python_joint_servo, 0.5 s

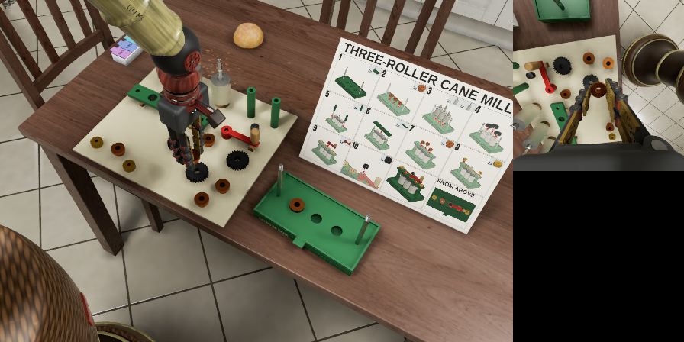R joints -23 19 32 100 1 28 -97, 497 206 134, -1 1 -100, -88 -48 0, 30. Torso joints 258. Camera 356 -373 898, 26 51 -82, 90 -44 1
arm.servo_j([-0.408, 0.330, 0.566, 1.751, 0.025, 0.493, -1.689])
arm.gripper.move(0.030)
torso.move(0.258)

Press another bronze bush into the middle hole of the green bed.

arm.servo_j([-0.203, 0.374, 0.484, 1.628, 0.005, 0.655, -1.875])
arm.gripper.move(0.024)
